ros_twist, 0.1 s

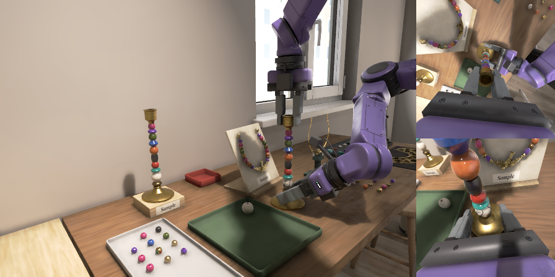R 486 -1 28, 83 6 -56, 7 -100 0, 61. L 487 0 224, 0 -1 -100, -99 -13 0, 30. Base. Camera 191 621 332, 66 -72 -22, -74 -67 -5

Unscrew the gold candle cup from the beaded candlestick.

right_twist: {linear: {x: 0.000, y: 0.000, z: 0.000}, angular: {x: 0.00, y: 0.00, z: 0.00}}
right_gripper: {position: 0.060}
left_twist: {linear: {x: 0.000, y: 0.000, z: 0.000}, angular: {x: 0.00, y: 0.00, z: 0.00}}
left_gripper: {position: 0.044}
cmd_vel: {linear: {x: 0.000, y: 0.000}, angular: {z: 0.00}}
